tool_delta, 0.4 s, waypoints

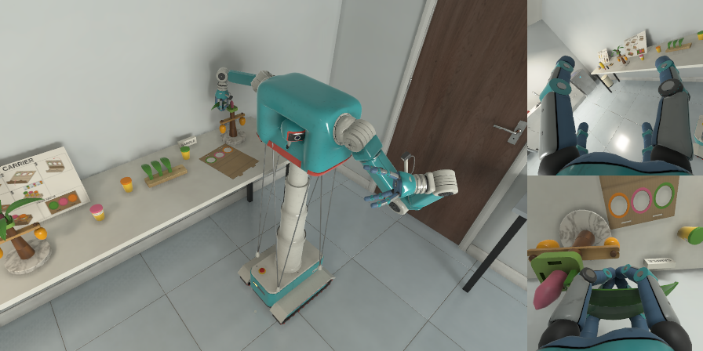R -238 924 1758, -9 99 -5, -99 -8 10, 2, tips 0 -8 122, 9 0 122, 0 8 123, -8 0 123. L 346 642 738, -99 13 8, 5 -21 98, 126, tips 0 73 123, 73 0 123, 0 -73 123, -73 0 123. Base. Camera 1163, 1 64 77, 100 -2 0

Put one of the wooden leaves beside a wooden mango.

R500500501500500500511t500494500i507500500m500507500r493500500 L500500500502500500500 B500500500
